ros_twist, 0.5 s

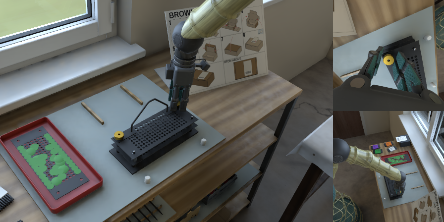R 683 -350 90, 1 1 -100, -63 78 0, 36. Base. Camera 283 406 798, 37 -65 -66, -82 -57 9

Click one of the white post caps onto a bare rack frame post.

twist: {linear: {x: -0.079, y: 0.018, z: 0.074}, angular: {x: 0.00, y: 0.01, z: 0.48}}
gripper: {position: 0.028}
cmd_vel: {linear: {x: 0.000, y: 0.000}, angular: {z: 0.000}}
